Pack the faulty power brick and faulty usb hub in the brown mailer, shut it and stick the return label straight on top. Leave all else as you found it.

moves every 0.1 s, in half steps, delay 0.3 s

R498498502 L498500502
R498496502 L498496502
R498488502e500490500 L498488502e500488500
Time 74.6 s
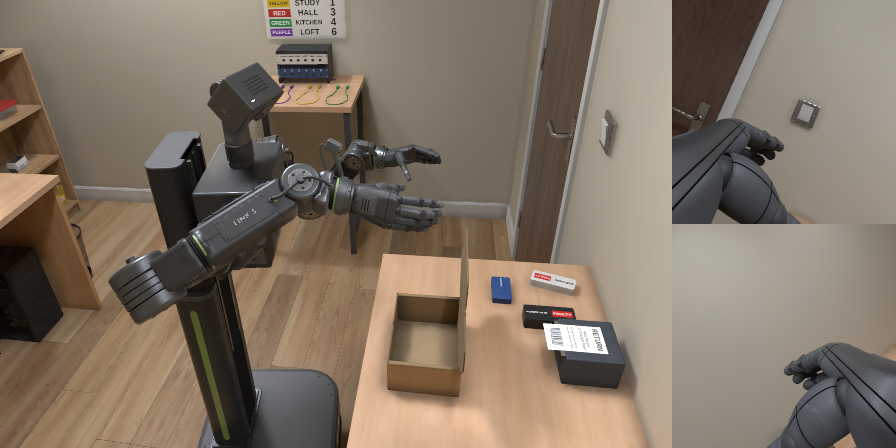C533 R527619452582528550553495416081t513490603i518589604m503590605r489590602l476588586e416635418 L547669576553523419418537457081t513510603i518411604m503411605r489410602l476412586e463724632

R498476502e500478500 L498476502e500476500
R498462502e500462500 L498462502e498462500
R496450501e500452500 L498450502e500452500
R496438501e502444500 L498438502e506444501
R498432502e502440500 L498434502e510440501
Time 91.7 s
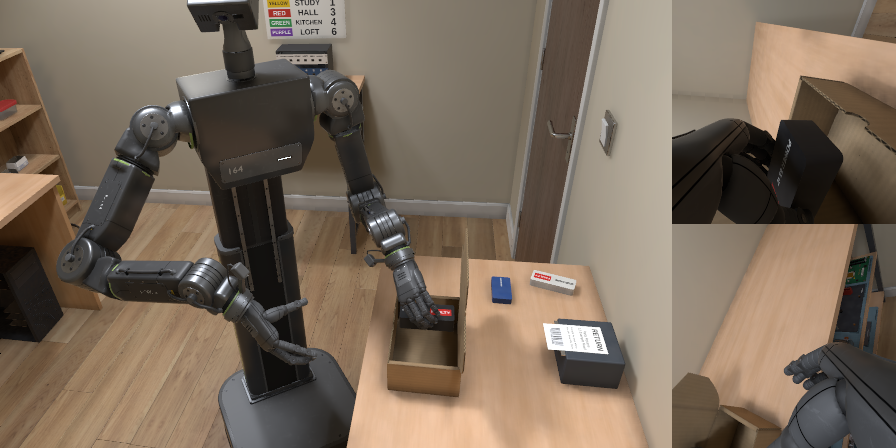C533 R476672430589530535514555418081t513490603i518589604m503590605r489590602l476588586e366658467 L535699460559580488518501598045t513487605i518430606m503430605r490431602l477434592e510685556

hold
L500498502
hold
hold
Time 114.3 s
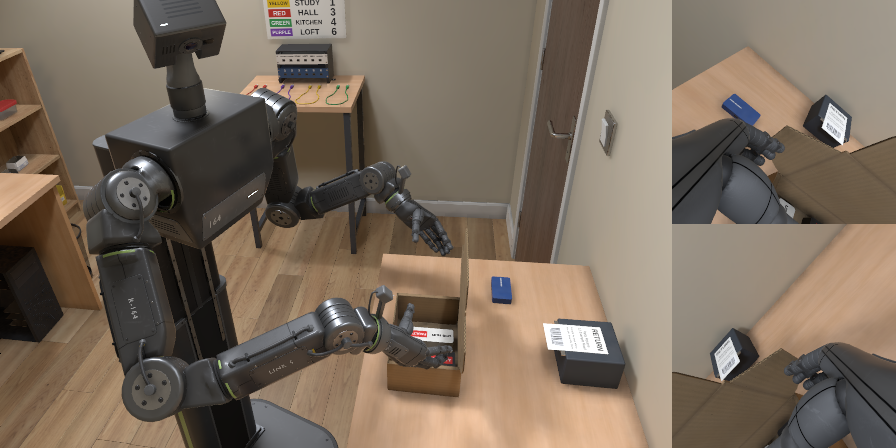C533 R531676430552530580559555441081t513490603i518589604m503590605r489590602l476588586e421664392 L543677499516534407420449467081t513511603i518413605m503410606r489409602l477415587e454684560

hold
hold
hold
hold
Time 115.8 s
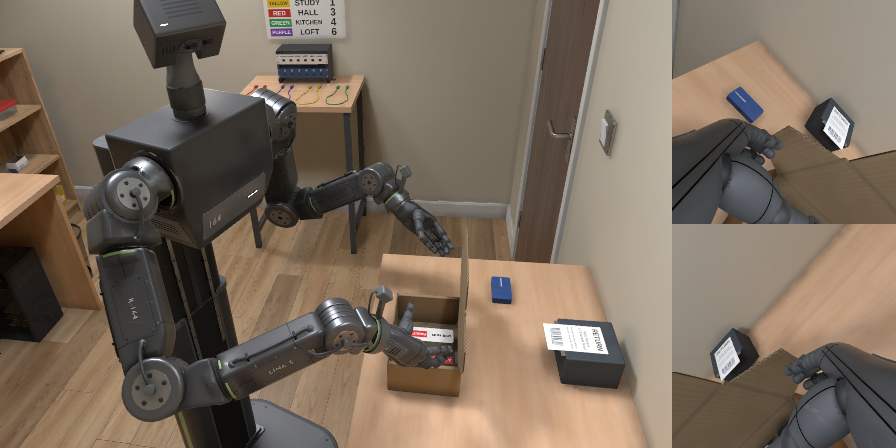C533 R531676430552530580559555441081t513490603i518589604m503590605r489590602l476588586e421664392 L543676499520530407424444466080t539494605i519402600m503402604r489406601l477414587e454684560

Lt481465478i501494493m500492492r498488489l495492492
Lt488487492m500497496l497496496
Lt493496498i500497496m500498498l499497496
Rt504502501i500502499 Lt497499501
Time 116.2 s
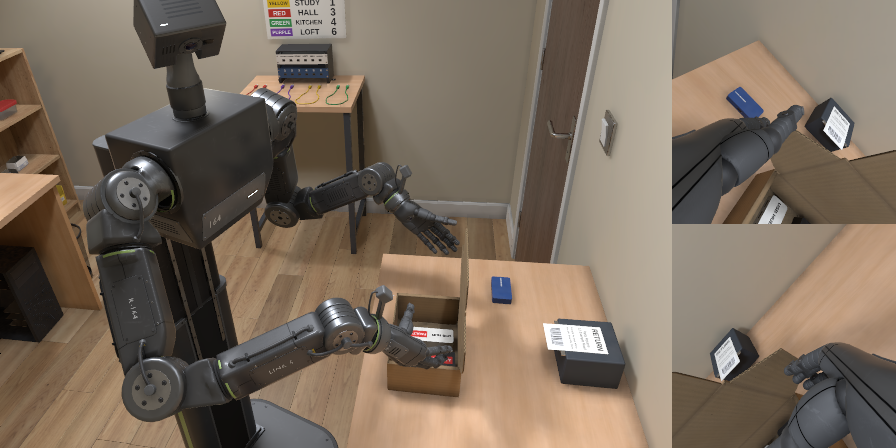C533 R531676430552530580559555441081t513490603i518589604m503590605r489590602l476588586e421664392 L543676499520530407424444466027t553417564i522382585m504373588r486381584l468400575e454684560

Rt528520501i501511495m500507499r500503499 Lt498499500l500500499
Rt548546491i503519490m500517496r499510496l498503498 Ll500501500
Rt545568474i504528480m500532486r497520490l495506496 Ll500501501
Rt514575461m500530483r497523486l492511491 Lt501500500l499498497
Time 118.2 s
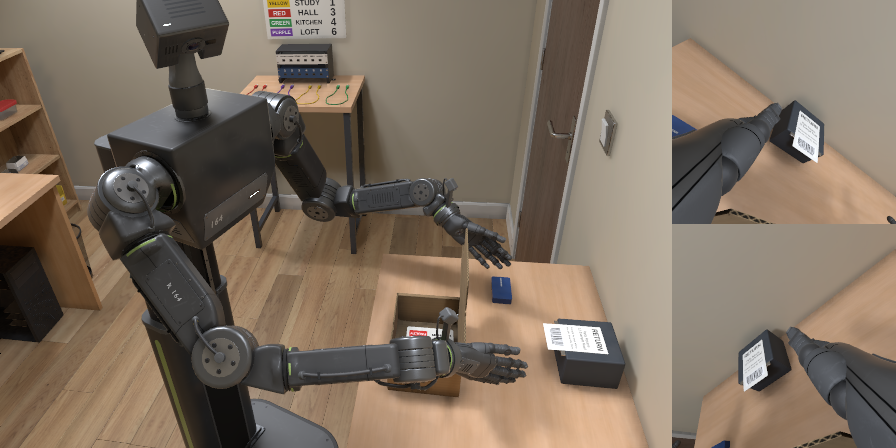C533 R557681431533523592580545460024t546587562i523620583m504629586r485621582l467602573e448658404 L568681489499524403411455490024t547413562i522381584m504371585r486379582l467398574e479680560

R448500523500512500500i500502498 L445500490500488500500
R456500522500522500500l499501498 L452500493500480500500
R462500525502526500500 L459500490500474500500l499496495
R467496530502526498500i500502498e462524497 L462498484500472500500
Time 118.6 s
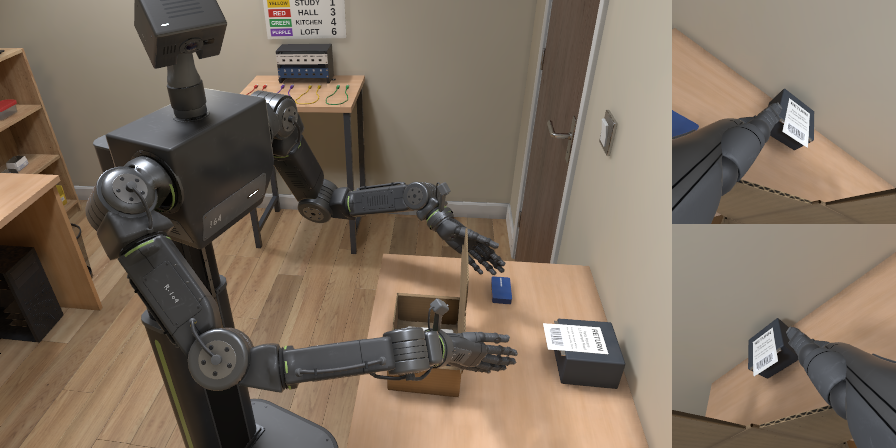C533 R552681436531524592581544461024t546587562i522620583m504629586r485621582l467602573e444660403 L560681485497524403411456492024t547413562i522381584m504371585r486379582l467400575e476681559

R472496536502524498500l500502497 L463498476500474500500l499496494e446520454
R476496539502522498500 L466498473498478500500l500497495e457512463
R480498542502518498500l500502496 L468498467498482500500l500497495e467508475
R484498544502516498500l500502496 L471498463498484500500l500498495e475506480
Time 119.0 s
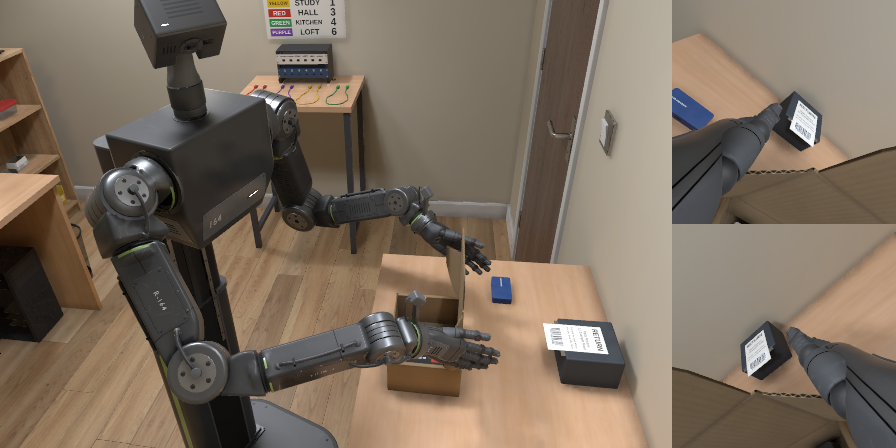C533 R546681440545525586574544449025t546587562i522622580m504629586r485621582l467601574e434665400 L553681484512524404413456478024t547413562i522381584m504371585r486379582l467398574e463685554

R485500544501514496500l499502496 L471500461498486498500e480504485
R487498545501512492500l499502496 L473500462497490493500i500499499l500500498e481502489
R486502540500510488500l499502495 L473502466496492487500i501498498l499498496e478500497
R483504536499506482500l500502495 L472506472495494481500i500499499l500500499e473500506
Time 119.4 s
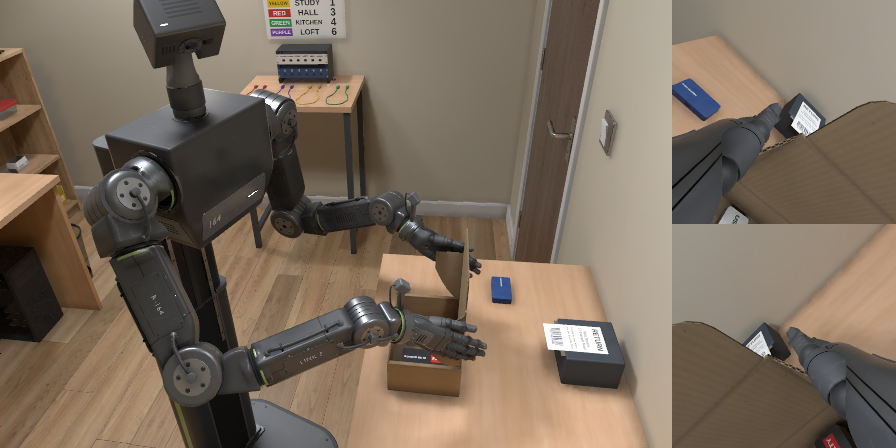C533 R543681447553524581569543442025t546587562i522622580m504629586r485621582l467602573e431671406 L549681479522524405416456469024t547413562i522381583m504371585r486379582l467396570e458686550

R476510529496504473500l500502495 L466510481494496473500i500499499l500501502e463496517
R468516526495502465500t499500501l499502495 L461516490493498465500t501501501i500499499l500501504e452494521
R463522521494502457500l500500499 L456522496492500456500l500501503e441492516
R459528518493500452500l500499503 L456528498493500452500l500501502e431492502
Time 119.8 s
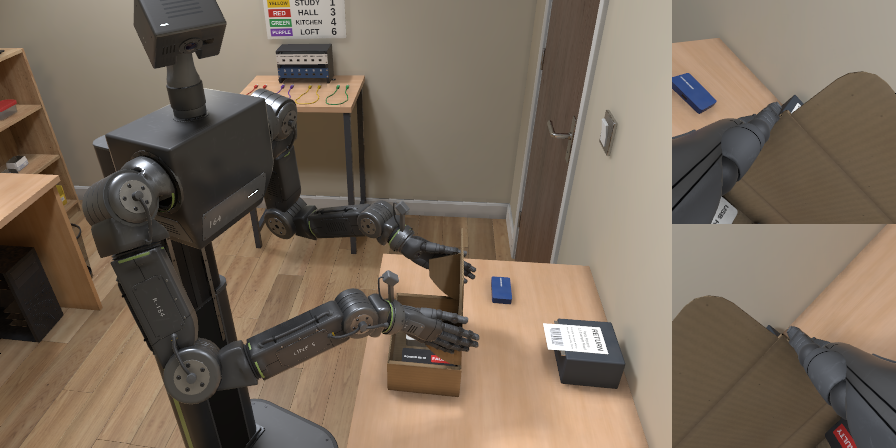C533 R541682452559520579570536439024t546588560i522622580m504629586r485621582l466604569e427676412 L545682475528520406413463466024t547412560i522380582m504371585r486379582l466396568e454686551

R459532518491498450500t500498503l501498505 L456530500491502450500e429492486
R461536517491498450500t500498504i501500500 L458534500493504450500t501502503r499500500
R462538515488492458500 L457536502496508455500t501502504l500501502
R462538513485486467500t500498505l500499501 L459538506505514464500
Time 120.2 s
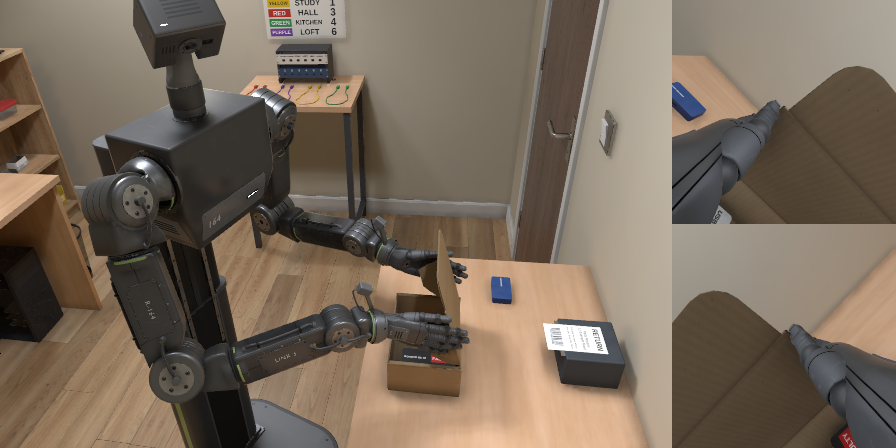C533 R535685454563507577576515437023t546589559i522622580m504629586r485622581l466605569e417682418 L539685475533507406407485467024t547412559i522379581m504371585r486378582l466396570e443685553

R460538508478476483500t500497506l500499501 L460536508516522476500t499502505l500502502
R461536504472472498500 L462536513526528488500l501503503
R463538503464470509500t499497507i499499501r499499502l500498501 L465536515535528495500i500502502
R465540501458474514500i499499500l500499501 L468540514542526500500t500503506r500502502l500501500
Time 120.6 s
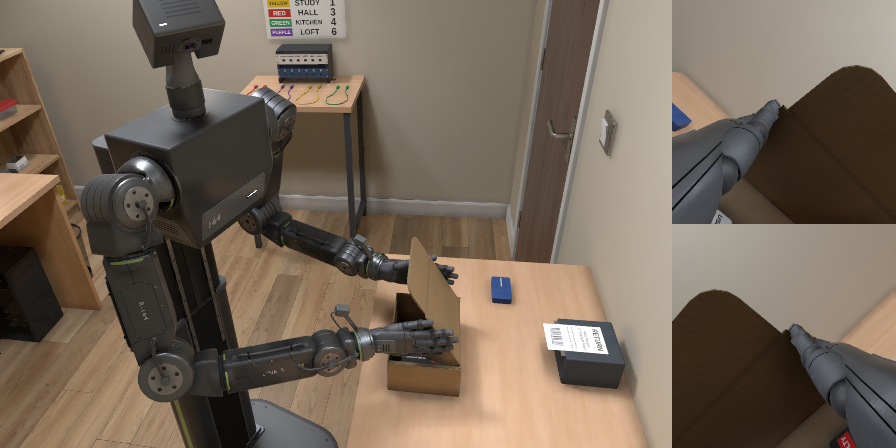C533 R528691454560501580580494440023t547589559i523622580m504629586r486622581l467604571e412682418 L532691477528501404404506472024t548411559i522379581m504371585r485377581l466397572e438683554

R471542502455478516500t500495508 L472540512546520501500i500501501l500499499
R477542505456484514500i499499500 L477540509547516499500t499504507i500499499
R485534508460486512500t501495508r500501499 L485532504542512500500t499504508
R495520509470486514500t502494508i498499499r500502498 L494518499534512505500t500505509i500499499
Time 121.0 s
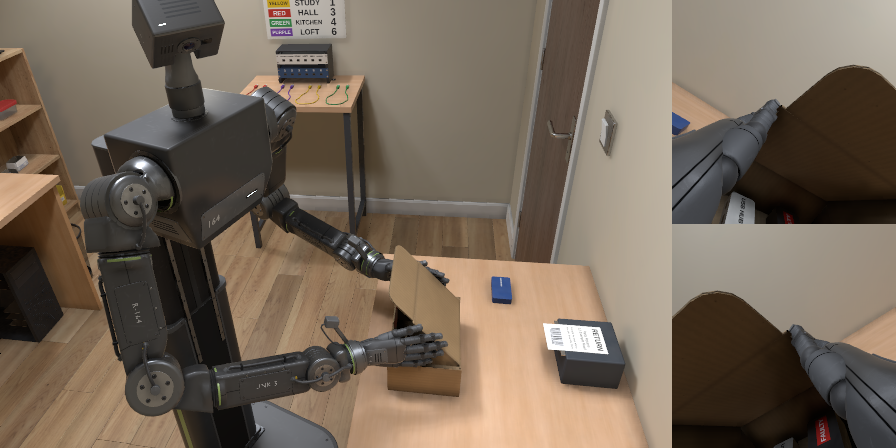C533 R522697452548520585587487453023t545590559i523621581m504629586r485622582l467603572e412675404 L526697480515520403402512487023t548411558i523380582m504371585r485378581l467398573e443679569

R503500508480482515500t502494508i498499500m499500500 L503498496527514512500i500499499m499501501r500499500
R511484506488476516500t504493509i498500499 L511480495521520519500t502506509i500500499
R516474502491470519500t505493508i499500498 L515468496519526523500t504507510m499501502
R516468498495466520500i500501497 L519464497517528525500t507508509i500501501r500500499
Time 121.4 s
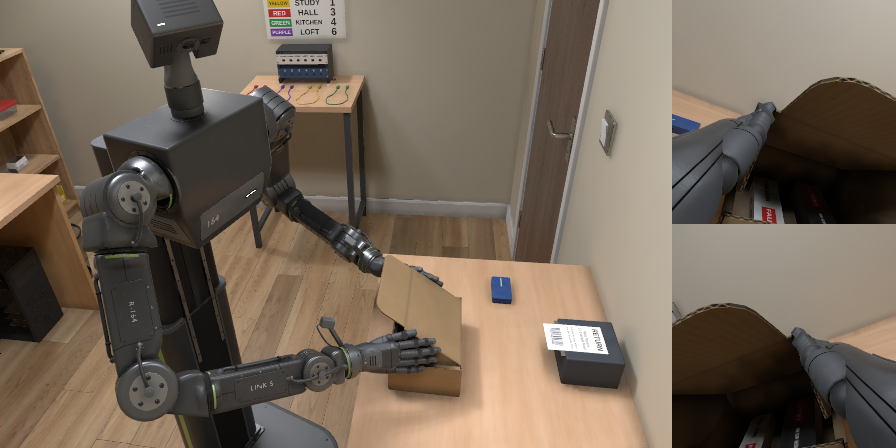C533 R519701451542536583591486460023t541589561i522621581m504629585r485623581l467603572e414670397 L525701483511537408401513494023t541409559i523378580m504370585r485379582l467397572e449676576

R517470496495468518500t508493506i501502496 L516468498515528522500t510510510i500501501m501502503r500499499
R512476498496474514500t510493505i502502495 L512474498512524518500t511509509m501503503r500500499
R508484501495480509500t511493505i502503494r501500500 L505482497510518514500t514510508m501504504
Rt511493504i501502497 L499488494t514509505r500501501
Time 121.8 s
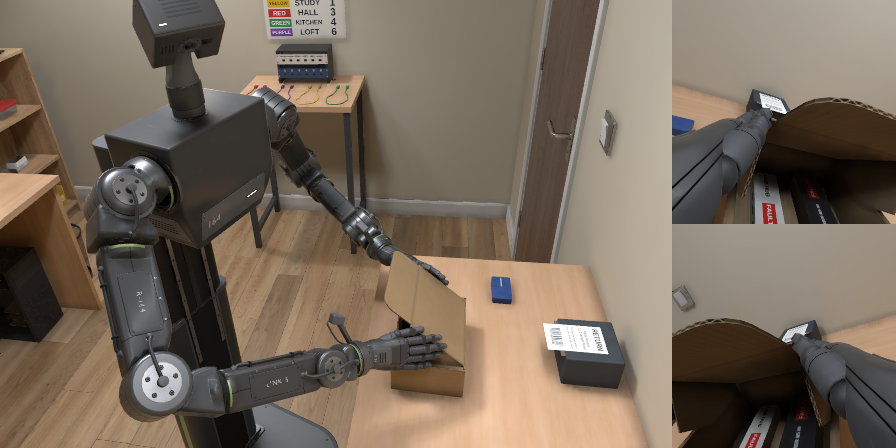C533 R520697450528540587596493472024t538588565i521620582m503629585r485622581l467603572e422659388 L527696484497543410400502504023t536409561i523379580m503370584r485378582l467397572e464669586

Rt511494503i501501498 Lt514509504m500501500
Rt511494502r501499500 Lt517509503
Rt511494501r501500499 Lt517509501
R500498514t511493502i500501498r501499500 Lt515507501m500499499
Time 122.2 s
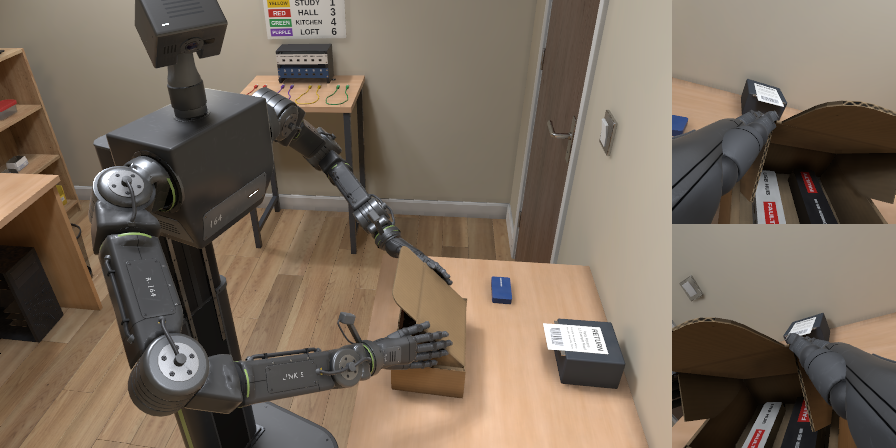C533 R522694448519541589598498480026t543586566i522621581m503629586r485622582l467603572e431646383 L529694485487546412401494511025t539413567i523380581m504373587r485378582l467397572e478658592

Rt510494502r501500499 Lt513507500
Rt513493501r500500498 Lt513506499
Rt513493501i500501498 Lm500499500
Rt513493501r500501498 Lt509505500
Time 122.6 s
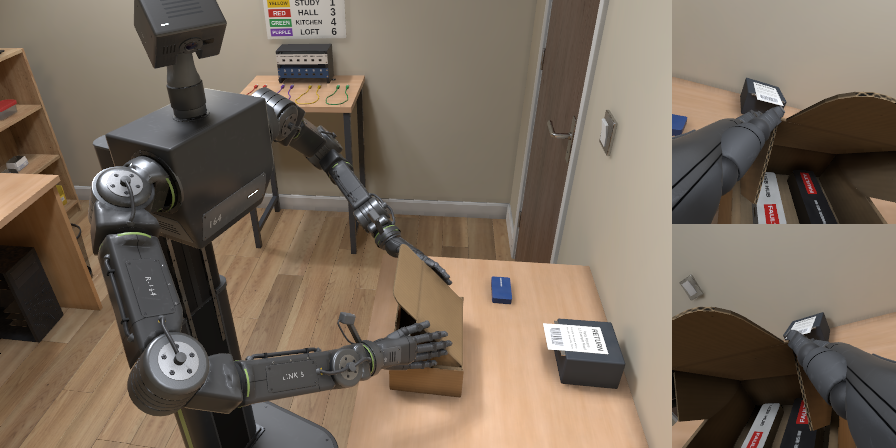C533 R522694448519541589598498480025t545586564i523620582m503629586r485621583l467603572e431646383 L528693485487546412401493512027t548415565i523380581m504372586r485378582l467397572e478658592

Rt507496502i500502497r500501497 Lt508505500
Rt505496502r500501496 Lt507504500
Rt501497503i500502498r500502495 Lt506504502
Rt502496503i500502497r500502495 Lt505504503m500500499
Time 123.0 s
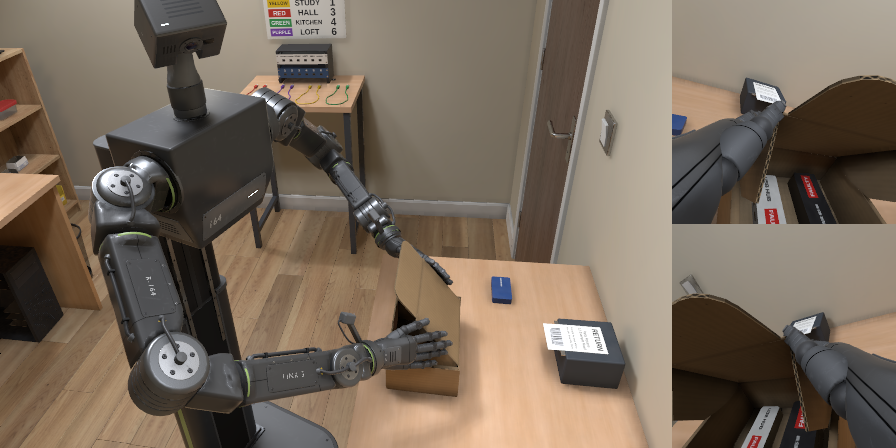C533 R522694448519541589598498480026t551585562i522619584m503629586r485621583l467603572e431646383 L528693485487545412401493512027t551415561i523380581m504371586r485378582l467397572e478658592

Rt503496504r500499501 L502494498t504504504
Rt503497504i500501499r500501501 L508492503t503504505m499500500
Rt501498504i500500499 L521488507508506499500t502503505
Ri500502497r500499502 L533488507516510500500t502503504m500500501
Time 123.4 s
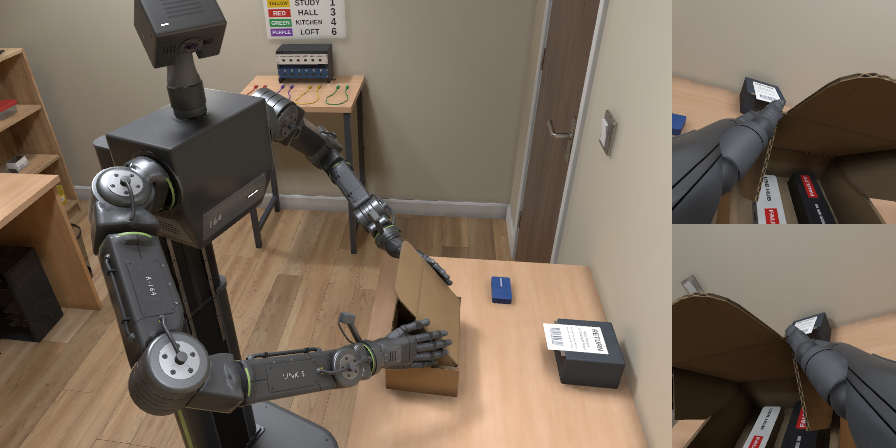C533 R522694448519541589598498481025t548586561i522620583m503629586r485623578l467603572e431646383 L528693484486545412401493512026t550414560i523380581m504371586r485378582l467397572e478658592

Rt498498504i500501498 L543492498524518501500t502502502
Rt497499503i500501499 L550498491532524503500t502502502
Rt497499503 L548494489538530501500m500499498
Rt497500503 L542488490540534500500t504502501
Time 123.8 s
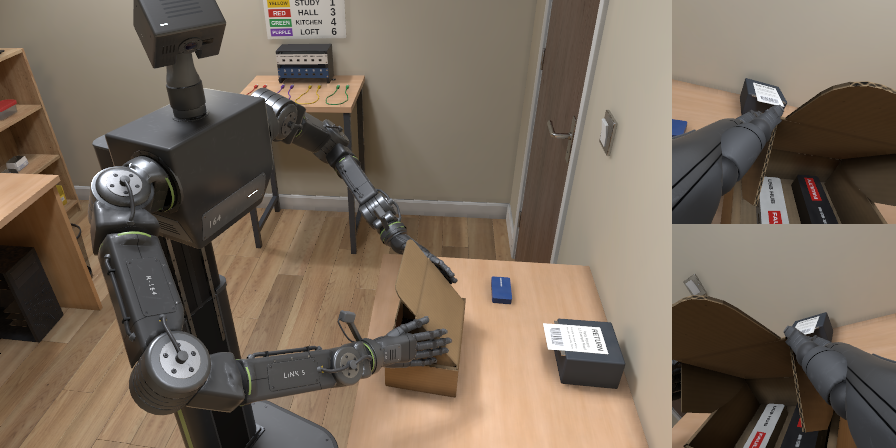C533 R522694449518542589598498481026t548586563i522621581m503629586r485623580l467603572e432645383 L533692486482550415402492516027t546414564i523380581m504371586r485378582l467397572e487652593

Rt501498502r500497504 L531484492539538498500t502502501
R499502508t499499502r500496505 L523484491535542497500t503502501m500499498
Rt495501501 L516494490531546496500t504502501m500499499
L512506488527550496500t506502501
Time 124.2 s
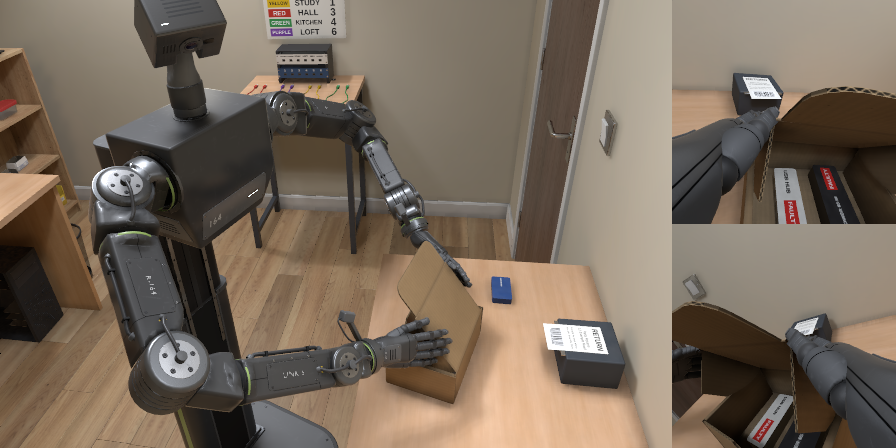C533 R522694448519542589598497481026t547586563i522621581m503629586r485625578l467603572e431646383 L539692485470563428405487528024t541412563i523380581m504372587r485378582l467397572e501641590

Rr501494507 L508520485523554495500m500498497
R501502508t497501501 L509530481519556497500t506502502m500498497
R504498501t501500499r501493507l501500500 L509538477514556498500t506502501
R506492487t504500498r500495505 L511540477510552499500t504501500m500499499
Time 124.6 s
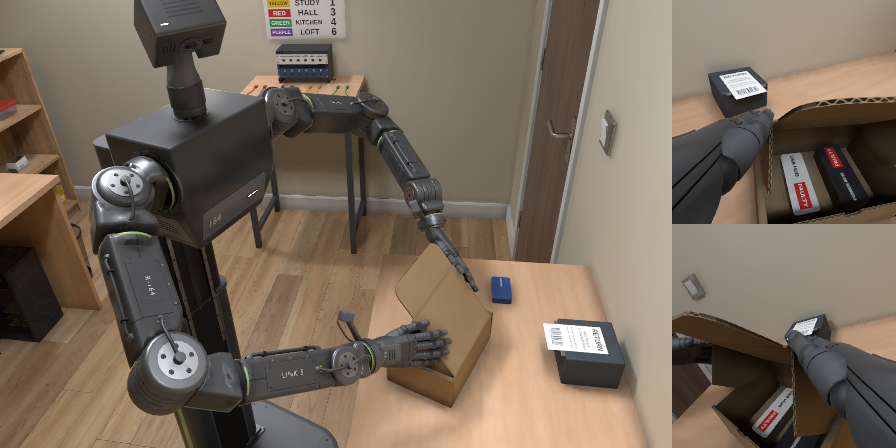C533 R521694449519543588598497480025t542587564i522621581m503629586r485624579l466603571e431646383 L543693485455574449415482550023t538411563i523380581m504371586r485378582l467397572e511634583

R505486479499500496500r500498503 L510546473506548499500
R504480474494504489500r499502499 L503550468502546500500t502500499m499500499
R499478480489510478500t502500500r499504496 L490550470500536502500r504502503
R492480489484514469500 L477548476499526504500t500499499m496501501r506503504
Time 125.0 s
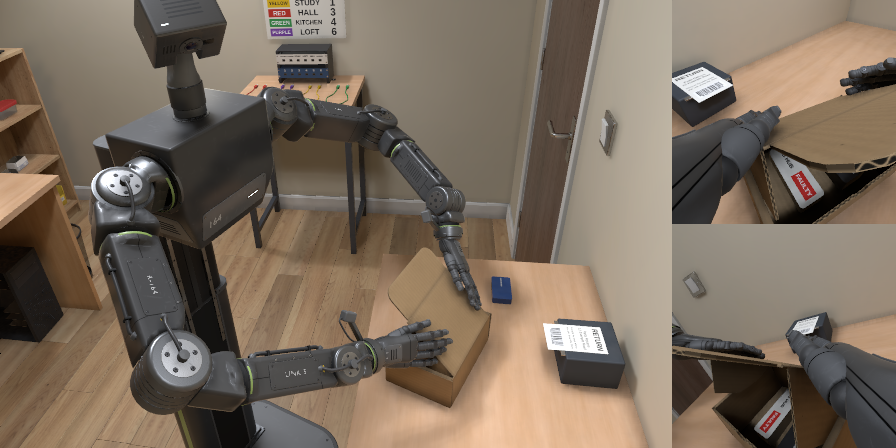C533 R522694448518543588598498481025t545588563i522621581m503629586r486618586l464603571e432644382 L545699482445578469432480571027t545413564i523380581m505369584r480376579l467397572e516640574

R483484491481518463500 L473542490t501499499i499501501m494502502r506503505
R477484493477522462500t501500500 L472536496m493503503r506506508
R474484486471522465500t499501500 L478528499i498501502m492504505r504508511
R470484482466524469500 L482524499508506511500t501500500i498501502m490506507
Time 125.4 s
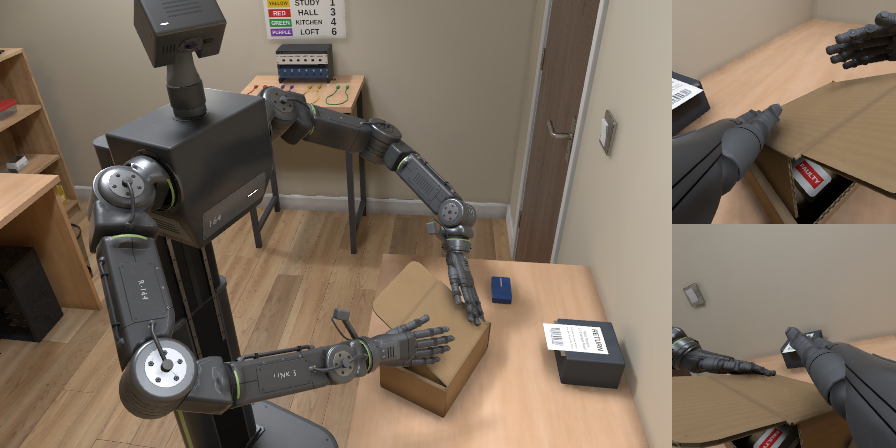C533 R522691446528546584596485477025t547587563i522621581m503629586r485621582l467603571e427648382 L545704479443578475442484580028t546413563i524379580m511367579r484372574l467397572e517645568

R467482475461524474500t501500500 Lt500500501m489507508r503510514
R466480473461522476500t500500499 Li498502503m488507509r503512516
R465480475459520476500t501500500 Lt501500500m487508509r503515519
R468478483459518474500e440534536 Lt499500500i498502502m486508509r503516520
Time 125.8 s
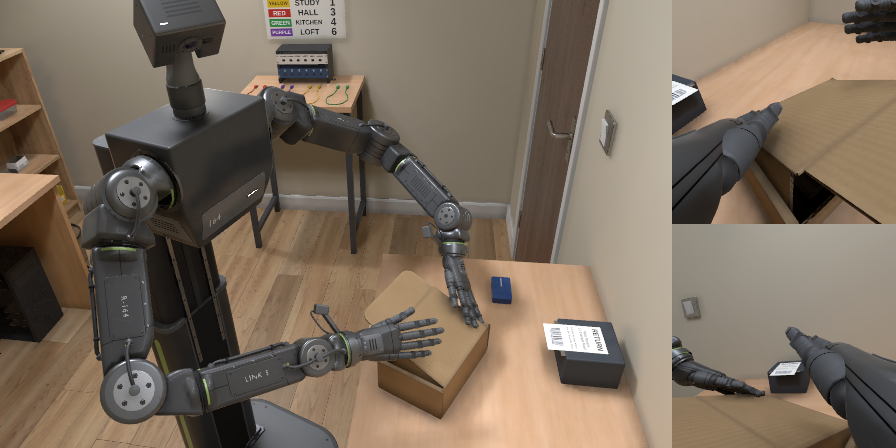C533 R517688444548553569587460470025t547587563i522621581m503629586r485622582l467603571e409664390 L544706479445579474442486581029t548413562i524378580m511365577r485370570l467397572e516646568

R471478494462516472500t499500500 Lt499500500i498502503m486508508r503518520
R475476504462512468500 Lt498499500i498502502m484508508r503519521
R478476511462508466500 Li498502503m484508508r504520521
R480474515462506466500t498501500 Li498501501m484508507r504521522
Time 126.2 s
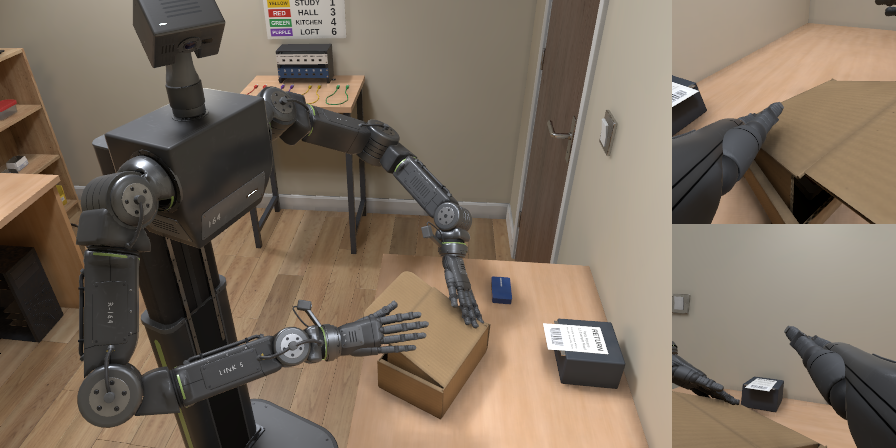C533 R512684440563560550577442473025t548587562i522621581m503629586r485622582l467603571e398670396 L544706479445579473442487581028t548413563i523379581m510366578r485371572l467397572e516646568

R479474517462504466500t499501500 Lm485510509r504522523
R481476521462504466500 Lt501500500m484511510r504524524
R489480531462504468500 Lm484511511r504525524
R500486542459504474500 Li498502501m483512512r505526525
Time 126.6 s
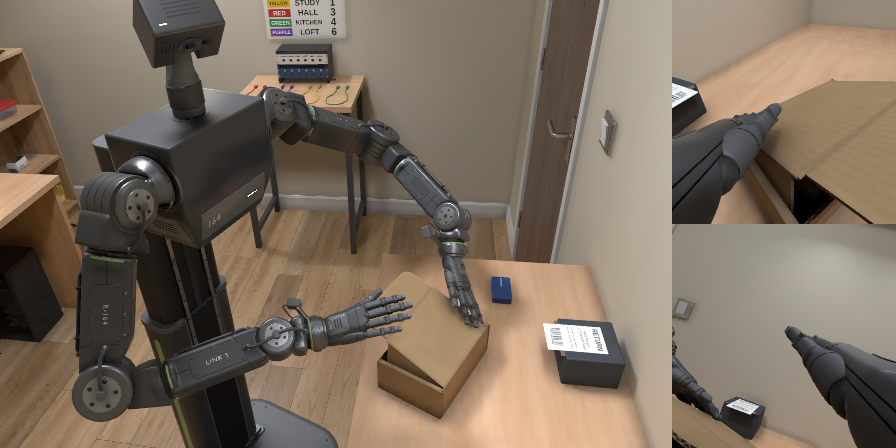C533 R510681442574557536565426483025t547587562i522621581m503629586r485622582l467603571e393675403 L544706479446580474442487581027t546412562i522379581m507366578r484371572l467397572e516646568

R516490559456504480500 Lt499500500m483513513r505527525
R528496571454504483500 Li499502501m483513513r506528526
R533496578454504485500 Lm483514514r506529526
R534498576455504487500 Li500500501m482514514r506530526
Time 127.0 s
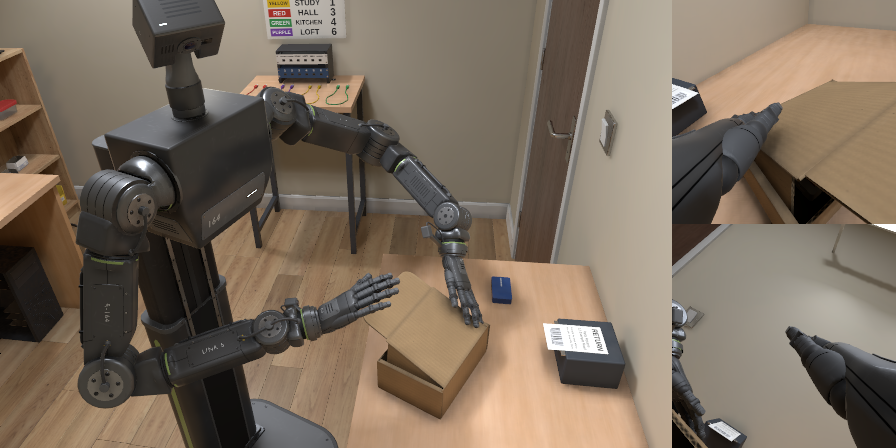C533 R509677447584550522552414500025t547587562i522621581m503629586r485622582l467603571e389681415 L544706479446580474442488581027t547413562i522380581m506367578r484372573l467397572e516646568

R525500562465502491500 Lt501500500i500499500r506531526
R518500543475500494500 Li501500500m482515513
R509500523486500496500 Li501499499m481515513
Lm481515514r506530525
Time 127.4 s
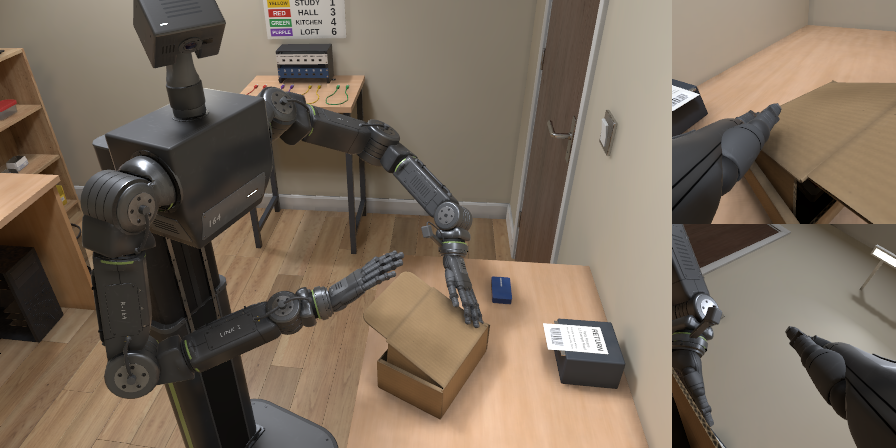C533 R515677459588547507545414522025t547587562i522621581m503629586r485622582l467603571e395684424 L544705479446580473442488581026t546413562i521380582m506368580r484373575l467397572e516646568

R500498502498500500500 Lm481516514r507530525
Lm481518515
Lr506528522
Lm480518514r504528521
